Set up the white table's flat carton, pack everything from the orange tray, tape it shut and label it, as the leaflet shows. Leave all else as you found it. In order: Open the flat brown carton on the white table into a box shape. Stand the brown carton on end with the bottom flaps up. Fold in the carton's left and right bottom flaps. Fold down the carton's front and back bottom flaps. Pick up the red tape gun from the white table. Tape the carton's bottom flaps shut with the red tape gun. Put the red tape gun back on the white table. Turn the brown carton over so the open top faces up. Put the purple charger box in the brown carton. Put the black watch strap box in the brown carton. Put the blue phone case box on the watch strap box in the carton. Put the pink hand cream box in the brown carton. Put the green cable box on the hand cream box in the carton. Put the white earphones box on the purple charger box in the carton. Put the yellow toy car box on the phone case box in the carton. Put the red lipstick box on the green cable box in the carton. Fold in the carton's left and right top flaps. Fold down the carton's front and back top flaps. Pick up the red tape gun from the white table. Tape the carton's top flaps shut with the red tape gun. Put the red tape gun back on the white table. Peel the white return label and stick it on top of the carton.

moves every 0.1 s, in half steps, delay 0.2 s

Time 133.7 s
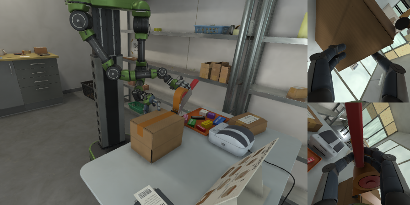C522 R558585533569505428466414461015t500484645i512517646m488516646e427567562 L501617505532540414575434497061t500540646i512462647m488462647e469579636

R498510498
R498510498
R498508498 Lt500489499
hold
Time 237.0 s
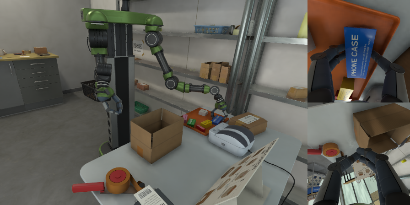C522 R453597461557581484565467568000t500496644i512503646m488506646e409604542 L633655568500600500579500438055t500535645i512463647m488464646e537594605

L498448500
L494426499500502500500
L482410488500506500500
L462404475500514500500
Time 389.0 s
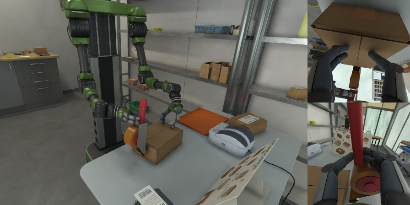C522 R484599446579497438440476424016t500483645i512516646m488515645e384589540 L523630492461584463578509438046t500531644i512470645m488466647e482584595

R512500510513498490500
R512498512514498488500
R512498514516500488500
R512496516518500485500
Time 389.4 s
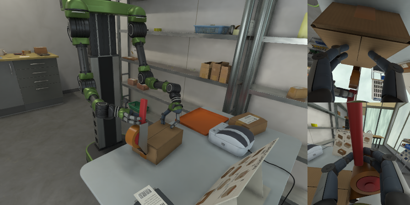C522 R485599446579497439439482423015t500483645i512516646m488515645e385588540 L523630492461584463578509439046t500531644i512469645m488466647e482583595

R513496518518500485500
R513496518518500485500i500475487m500476489
R510496517516500486500
R510498515514500488500
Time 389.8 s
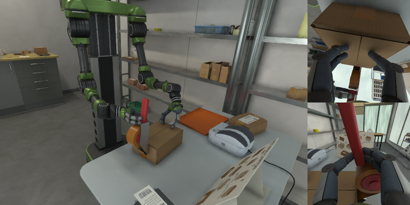C522 R487599449579497438438494422016t500484645i512515645m488518646e385589541 L524630492461584463578509439046t500531644i512469645m488466647e482583595

Rt500528486i500475488m500473488
R505498507
hold
hold
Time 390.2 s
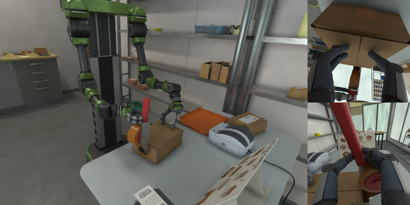C522 R488599450578496438438500422016t500484645i512514645m488520646e385589541 L524630492461584463578509439046t500531644i512469645m488466647e482583595

R505494509502498498500
R508490515500498500500
R516480526496498503500
R521474533493498505500
R526468539489498508500i500476488m500471487
R528468539487498510500
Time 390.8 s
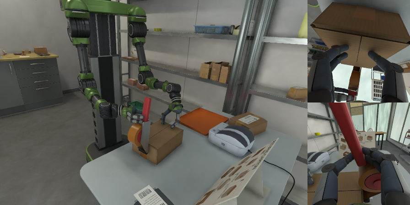C522 R489598452578497438438497422016t500484645i512514645m488520646e384589543 L524630492461584463579509439046t500531644i512469645m488466647e482584595

R528468539485498510500
R525470537485500510500
R523474533487498508500
R520476529491498507500
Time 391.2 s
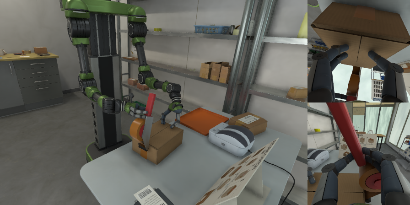C522 R492594456579497438438487422016t500484645i512514645m488520646e384589544 L524630492461584463579509439046t500531644i512469645m488466647e482584595

R518480526495498505500
R518482526495498505500
R518488528496498503500
R520492529496500503500
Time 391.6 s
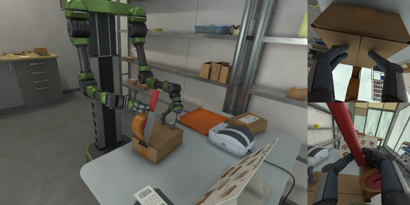C522 R496590460579496439440476424016t500484645i512514645m488520646e384589546 L524630492461584463579509439046t500531644i512469645m488466647e482583595

R523498531496500503500
R525496535496500503500
R530498540
R533502546i500477489m500470486 L494510503500500500500i500497501
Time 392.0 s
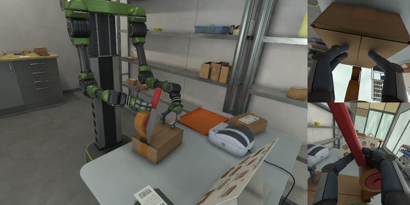C522 R499588464579496439441471425016t500484645i512514645m488520646e384589547 L524630492461584463579509439047t500531644i512469645m488466647e482583595

R535506550 L487504508498496498500t500505501i500496501m500499500
R538506551502500500500 L478494513493494493500t500507501i500495501m500497500
R538506551 L459478524484488486500t500507501i500493501m500496500
R536506552 L444464532477482477500
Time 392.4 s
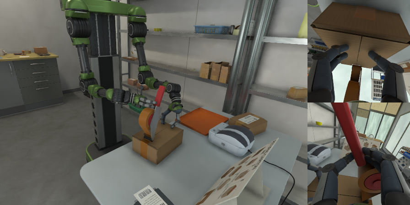C522 R504588471579496439441469426016t500484645i512515646m488519646e384590548 L523630493462584461579508440049t500533645i512469645m488466647e481584597

R534506552502500500500 L435462538470478472500i500494501
R534506554 L433472538468476470500i500498500
R534506552500498502500 L437492537468476470500
R535508548 L440508533468478472500
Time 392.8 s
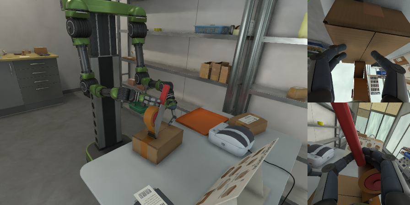C522 R510588478579496439441468426016t500484645i512515646m488519646e384590548 L517627496473583451584495446059t500539645i512463646m488463647e472588607

R532508542 L448518530470482474500
R528508539502500500500 L451520525473484478500
R523506535502500500500 L457520522477486479500
R521506531 L460518518479486483500
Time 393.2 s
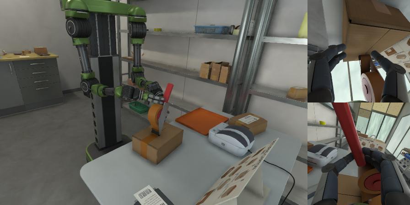C522 R516588486579496439442467426016t500484645i512515646m488519646e386589549 L507627502495575434587471461060t500539645i512462646m488462647e461590627

R521506531500500500500 L464518517479488483500
R520506529 L466518517479488483500
R523508533500500500500 L469522512479486481500
R523508535500500500500 L477526507477484479500
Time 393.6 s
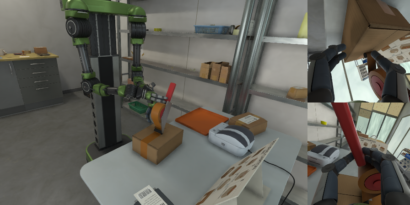C522 R519588490579496439442466426016t500484645i512515646m488519646e388589549 L502630505508567426587459472060t500539645i512462646m488462647e459589634

R528510542498500502500 L488534498475482477500
R533510548497500505500 L497540490472482474500
R540512555495500505500 L502540484472482476500
R543514561493500507500 L502534484475486477500
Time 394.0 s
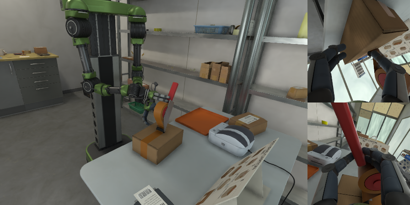C522 R524589496579496439442463427016t500484645i512515646m488519646e390589549 L499635506522556420583447485060t500539645i512462646m488462647e461590634

R545518564491500507500 L500522488482490484500
R548520568489498510500
R550522570489498510500
R550522568489500510500
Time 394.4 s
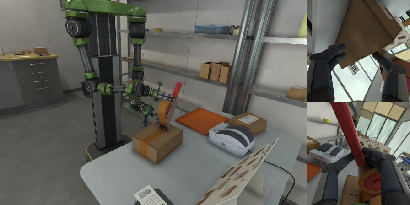C522 R530591505579496439444457430016t500484645i512515646m488519646e394588550 L499639503534542416577436499062t500541645i512462646m488462647e462590628

R548522566489500510500 Lt500497500
R545522562489500510500 Lt500496501
R536518552491500507500
R528514539495500505500 Lt500495501
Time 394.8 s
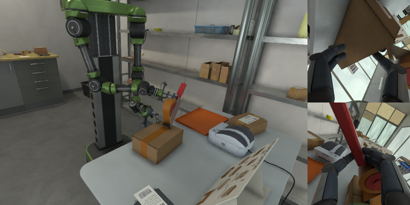C522 R537593514580496440447449433016t500484645i512514646m488519646e399587551 L499640503535541416576435500062t500542645i512462646m488462647e462590627

R515510522 Lt500494500
hold
R501504504 Lt500494500
Lt500493500
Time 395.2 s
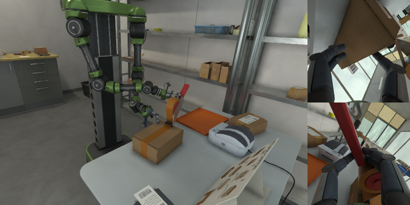C522 R543595520580496440449442436016t500484645i512514646m488519646e403586552 L499639503535541416576435500062t500541646i512462646m488462647e462590627

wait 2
R501504504504500497500 Lt500493499
R505506509502500500500 L500508498
R511512519498500502500t500527487i500478490m500470485 L500512498t500492499
R516514526495500505500 L500514500
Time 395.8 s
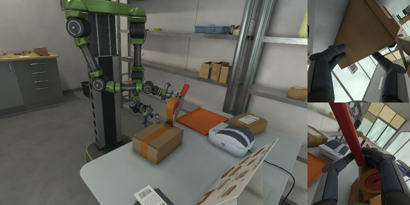C522 R543596521580497440449442436016t500484645i512514646m488520646e404586552 L499639503535541416576435500061t500541646i512462646m488462647e462590627

R516516528487500510500
R516516524482500515500 Lt500491500
R512514516476500519500 L500512500
R510512515473500522500 Lt500490500
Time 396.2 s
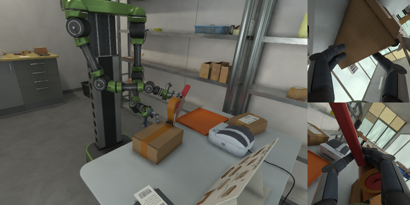C522 R546598525580497440452436440016t500484645i512514646m488519646e407585553 L499640503535540416576435501062t500541645i512462646m488462647e462590627

R510510515473500522500 Lt500489500
R513508518473500520500
R520510525478500515500 Lt500488500
R522510529482500513500
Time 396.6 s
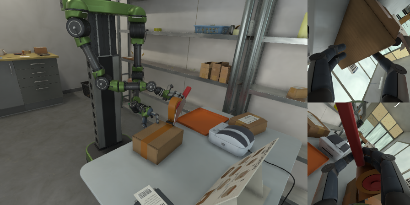C522 R547600528580498441461422450016t500483645i512515646m488517645e410584554 L499640503536540416575434501062t500541645i512462646m488462647e462590627

R522510527487500510500t500529486i500477489m500474487 Lt500488499
R517506522491500507500 Lt500487499
hold
Lt500487499
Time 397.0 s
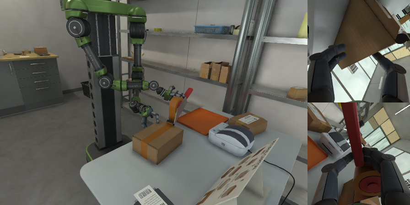C522 R551602532581498441467415458015t500482645i512515646m488515645e414582556 L499640503536540416575434501062t500541646i512462646m488462647e462590627

R500498502m500476488
Lt500487499
Lt500486499
hold
R498496500496500503500
